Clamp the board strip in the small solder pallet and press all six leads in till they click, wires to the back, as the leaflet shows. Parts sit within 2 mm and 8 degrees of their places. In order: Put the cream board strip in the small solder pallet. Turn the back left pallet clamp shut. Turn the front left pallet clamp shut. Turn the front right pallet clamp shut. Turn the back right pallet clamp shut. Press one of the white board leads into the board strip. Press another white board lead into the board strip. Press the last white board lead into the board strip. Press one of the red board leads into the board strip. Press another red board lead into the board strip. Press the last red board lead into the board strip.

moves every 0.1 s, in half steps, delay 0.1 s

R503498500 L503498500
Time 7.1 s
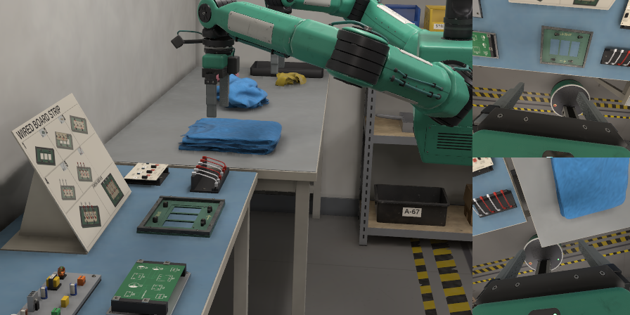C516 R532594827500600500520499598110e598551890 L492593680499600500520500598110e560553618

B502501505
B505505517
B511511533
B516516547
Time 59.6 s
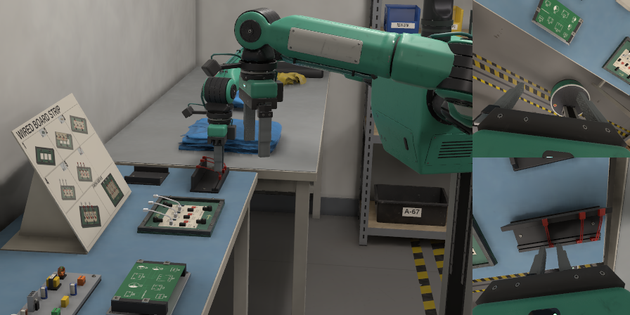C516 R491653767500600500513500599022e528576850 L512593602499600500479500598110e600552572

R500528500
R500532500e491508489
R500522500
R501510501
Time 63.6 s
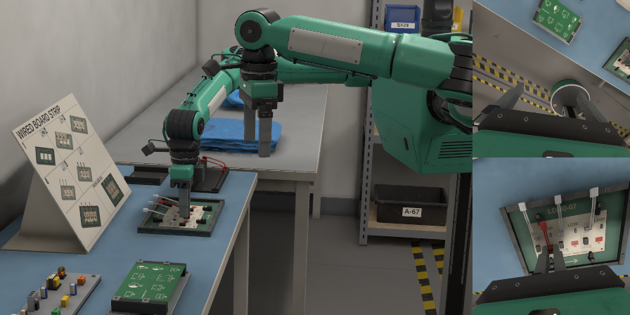C516 R472659689500600500512500599010e504583774 L512593602499600500479500598110e600552572

R501514501
R501512501
R501506501
R502502504
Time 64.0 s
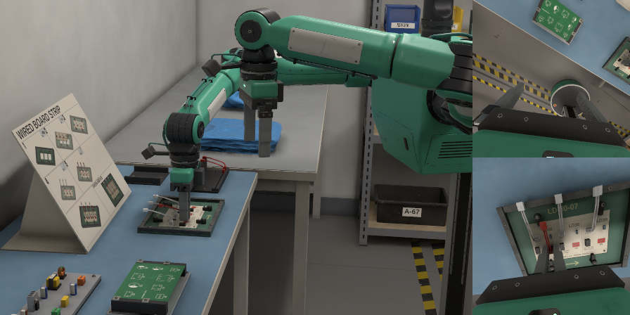C516 R472661689500600500512500599010e504584773 L512593602499600500479500598110e600552572

R500500506
R499500504
R497500500
R500500500
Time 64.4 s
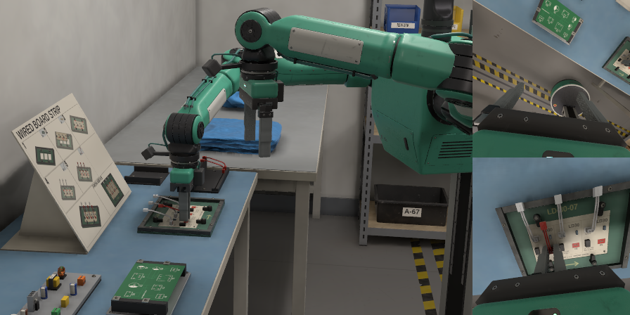C516 R472661689500600500512500599010e504585773 L512593602499600500479500598110e600552572

R500498506
hold
hold
R500498503
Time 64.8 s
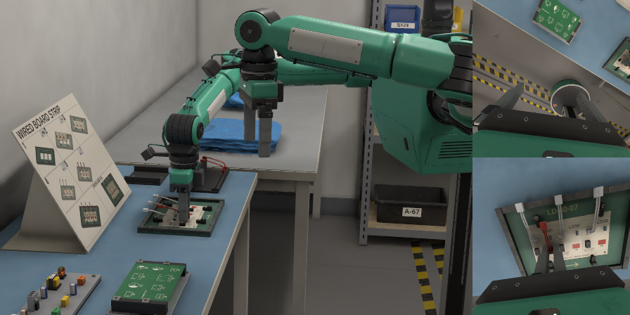C516 R472661689500600500512500599010e504585774 L513593602499600500479500598110e600552572

hold
R500500503
R501504501
R501508501
R501512501
R501516501
hold
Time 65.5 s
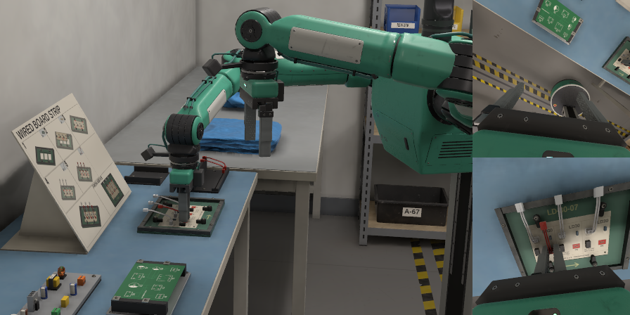C516 R472662689500600500512500599010e504585773 L513592602499600500479500598110e600552572

R503512503
R503504503e500500494
R503498503e500496494
R503496503e500498494
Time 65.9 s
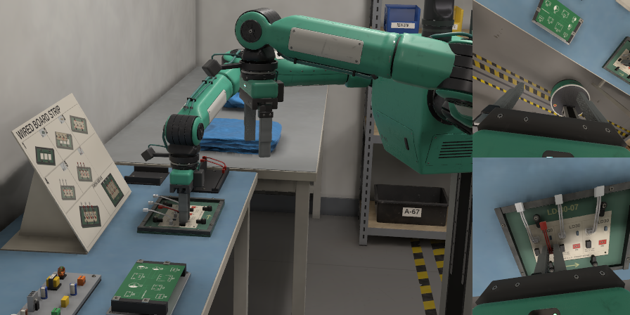C516 R472662689500600500512500599010e504584773 L512593602499600500479500598110e599552572

Re500500494
hold
hold
R501496501500500500510
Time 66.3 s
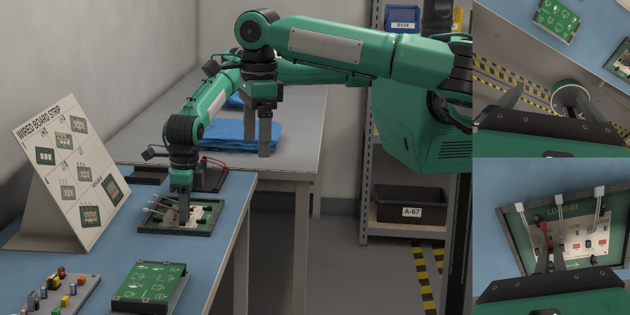C516 R472662689500600500512500599010e504584773 L512593602499600500479500598110e600552572

R501496501500500500504
hold
R502498504
hold
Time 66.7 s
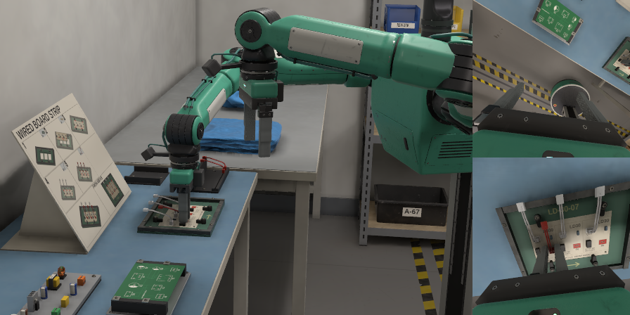C516 R472661689500600500512500599014e504584773 L513593602499600500479500598110e600552572

hold
hold
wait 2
R501476501
R503450506500500500508
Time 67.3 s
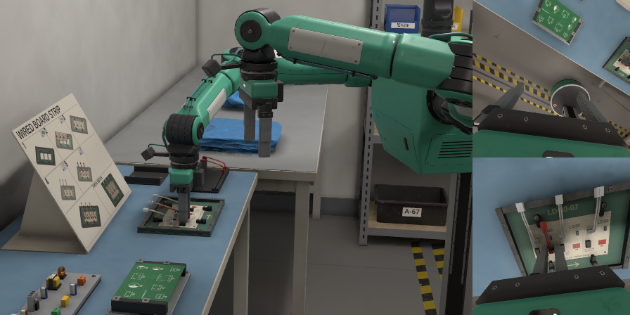C516 R472660689500600500512500599014e504583774 L512593602499600500479500598110e600552572

R507432525
R514432550
R518456581e499468581
R522484601e503480595
